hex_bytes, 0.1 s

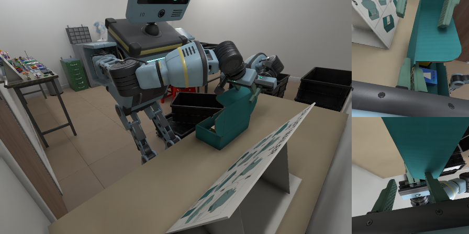R 259 256 636, 53 70 49, -67 0 74, 54. L 300 321 673, -62 52 -59, -68 1 73, 3. Base. Camera 478, -3 50 87, 100 5 0

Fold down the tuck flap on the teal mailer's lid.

8FA7F67B18067FB7F581B800800800800800800FFC800800800
